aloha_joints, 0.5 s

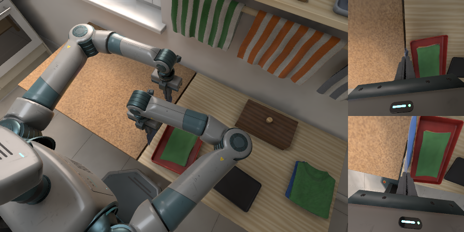R joints 86 15 -81 126 -89 99 -82, 410 3 952, 0 0 -100, 23 -97 0, 2. L joints 94 22 -91 97 93 -90 89, 602 50 952, 0 0 -100, 23 -97 0, 3. Torso joints 668. Base. Camera 232 -290 1779, 33 27 -90, 62 -78 -1
[1.640, 0.377, -1.587, 1.695, 1.626, -1.571, 1.547, 0.02, 1.503, 0.265, -1.411, 2.203, -1.549, 1.723, -1.438, 0.02, 0.668, 0.000, 0.000, 0.000]

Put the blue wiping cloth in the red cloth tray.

[1.645, 0.236, -1.603, 1.620, 1.638, -1.549, 1.624, 0.03, 1.487, 0.434, -1.393, 2.331, -1.529, 1.728, -1.492, 0.00, 0.666, 0.000, 0.000, 0.000]
